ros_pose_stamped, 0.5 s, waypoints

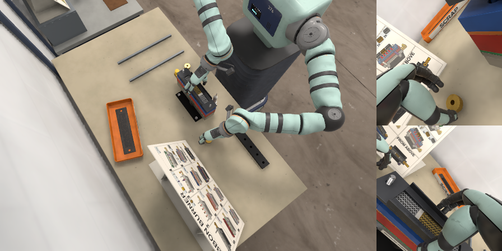R 510 119 147, 1 0 -100, 100 4 1, 66, tips 12 0 105, 18 78 106, 3 78 106. L 560 309 41, 0 0 -100, -98 21 0, 44, tips 13 -11 104, 18 -68 105, 4 -68 105. Base. Camera 780 454 940, -18 -26 -95, -85 53 2
right_pose: {position: {x: 0.5096, y: 0.1186, z: 0.1466}, orientation: {x: 0.691, y: 0.723, z: 0.002, w: 0.002}}
right_gripper: {position: 0.0657}
right_thumb: {thumb_x: 0.0124, thumb_y: -0.0001, thumb_z: 0.1047}
right_index: {index_x: 0.0178, index_y: 0.0784, index_z: 0.1057}
right_middle: {middle_x: 0.0033, middle_y: 0.0780, middle_z: 0.1055}
left_pose: {position: {x: 0.5602, y: 0.3088, z: 0.0411}, orientation: {x: 0.630, y: -0.777, z: 0.002, w: 0.000}}
left_gripper: {position: 0.0444}
left_thumb: {thumb_x: 0.0125, thumb_y: -0.0106, thumb_z: 0.1043}
left_index: {index_x: 0.0179, index_y: -0.0677, index_z: 0.1054}
left_middle: {middle_x: 0.0038, middle_y: -0.0675, middle_z: 0.1053}
base: {forward: 0.0000, left: 0.0000, turn_left: 0.000}

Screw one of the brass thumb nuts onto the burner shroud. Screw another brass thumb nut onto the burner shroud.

right_pose: {position: {x: 0.4938, y: 0.0767, z: 0.1828}, orientation: {x: 0.717, y: 0.697, z: 0.001, w: 0.003}}
right_gripper: {position: 0.0485}
right_thumb: {thumb_x: 0.0128, thumb_y: 0.0075, thumb_z: 0.1047}
right_index: {index_x: 0.0177, index_y: 0.0723, index_z: 0.1052}
right_middle: {middle_x: 0.0034, middle_y: 0.0716, middle_z: 0.1050}
left_pose: {position: {x: 0.5603, y: 0.3088, z: 0.0411}, orientation: {x: 0.631, y: -0.776, z: 0.002, w: 0.001}}
left_gripper: {position: 0.0443}
left_thumb: {thumb_x: 0.0123, thumb_y: -0.0107, thumb_z: 0.1043}
left_index: {index_x: 0.0179, index_y: -0.0679, index_z: 0.1054}
base: {forward: 0.0000, left: -0.0001, turn_left: 0.000}
